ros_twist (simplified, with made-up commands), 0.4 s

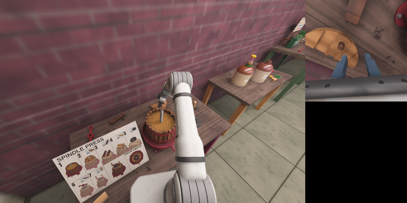R 737 -41 80, 12 24 -96, -90 44 0, 38. Base. Camera 6 137 833, 72 -11 -69, -15 -99 0

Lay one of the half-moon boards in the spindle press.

twist: {linear: {x: 0.020, y: -0.023, z: -0.003}, angular: {x: -0.02, y: 0.01, z: 0.00}}
gripper: {position: 0.038}
cmd_vel: {linear: {x: 0.000, y: 0.000}, angular: {z: 0.002}}
